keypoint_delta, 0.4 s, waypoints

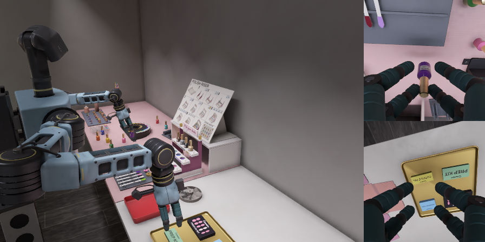R -38 518 604, 12 99 3, -26 0 97, 28, tips 19 -22 131, 19 22 131, -19 22 131, -19 -22 131. L -328 551 1420, 22 97 13, -49 0 87, 26, tips 18 21 131, 19 -21 131, -19 -13 132, -19 12 131. Base. Camera 1458, 0 33 94, 100 1 0

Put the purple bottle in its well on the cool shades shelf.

R501500499497500502498500502t500500500i500500500m500500501r500501500 L612487398498501504503501496t500500500i500500500m500506498r500493497 B500500500
